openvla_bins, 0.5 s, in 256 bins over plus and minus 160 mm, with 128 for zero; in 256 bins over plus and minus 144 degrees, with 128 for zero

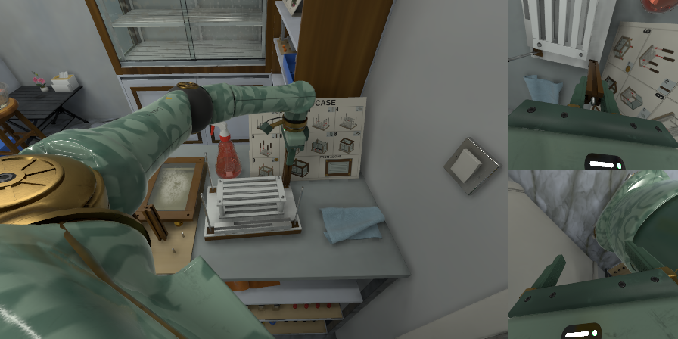R 158 821 418, 1 70 71, -91 -29 30, 110. L 111 -37 737, -1 71 71, -8 -71 70, 24. Base. Camera 1518, 0 -71 -71

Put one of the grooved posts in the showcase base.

128 128 128 128 128 128 255 128 136 136 128 128 128 43 128 128 128
